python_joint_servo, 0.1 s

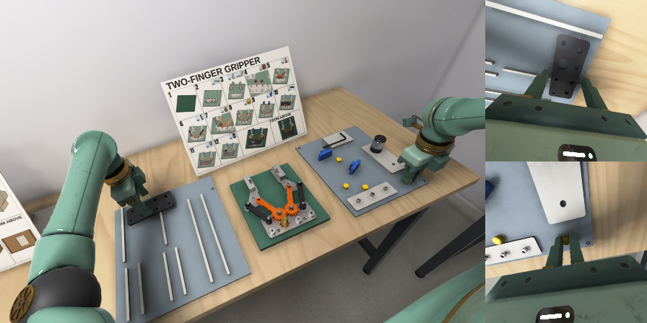R joints 114 78 -121 125 108 -89 74, 381 -360 15, 0 -1 -100, -2 -100 1, 14. L joints 81 36 -60 55 112 -117 -36, 624 336 43, 0 -11 -99, 100 0 0, 64. Torso joints 285. Base. Camera 161 178 556, 67 -20 -72, -39 -92 -10
right.servo_j([1.987, 1.358, -2.112, 2.176, 1.889, -1.546, 1.295])
right.gripper.move(0.014)
left.servo_j([1.419, 0.624, -1.043, 0.968, 1.954, -2.043, -0.625])
left.gripper.move(0.064)
torso.move(0.285)
base.move(0.000, 0.000, 0.000)

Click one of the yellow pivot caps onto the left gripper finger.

right.servo_j([2.005, 1.364, -2.102, 2.186, 1.917, -1.575, 1.306])
right.gripper.move(0.000)
